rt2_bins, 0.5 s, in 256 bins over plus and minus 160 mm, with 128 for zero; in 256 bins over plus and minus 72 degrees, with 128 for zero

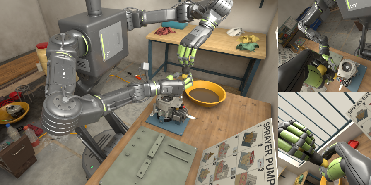R 454 7 1086, 14 99 -1, 99 -14 -2, 18, tips 16 33 122, 25 65 126, 7 66 126, -10 43 55, -22 42 51. L 454 14 1149, 0 -1 -100, 51 86 -1, 19, tips 19 -31 124, 23 -65 125, 4 -66 126, -12 -60 122, -28 -61 109. Base. Camera 604 -639 1476, -40 70 -60, 87 48 -2

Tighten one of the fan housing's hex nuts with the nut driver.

0 127 129 128 128 127 117 246 127 128 129 128 127 128 128 127 128 128 128 128 128 128 128 128 128 128 128 128 118 247 127 128 129 128 128 128 128 128 128 128 128 128 128 128 128 128 128 128
